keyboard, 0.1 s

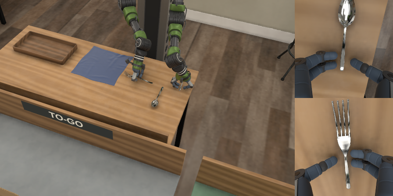R -7 1347 1418, 0 100 0, 39 0 92, 26, tips 0 -22 129, 12 21 131, -12 21 131. L 263 1345 1350, 2 99 14, 94 3 -34, 26, tips 0 21 129, 12 -21 131, -12 -21 131. Base. Camera 1347, 3 73 68, 100 -4 0

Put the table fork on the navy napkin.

R> x8 thumb 0 1 0 index 0 -1 0 middle 0 -1 0 L> x8 thumb 0 -1 0 index 0 1 0 middle 0 1 0
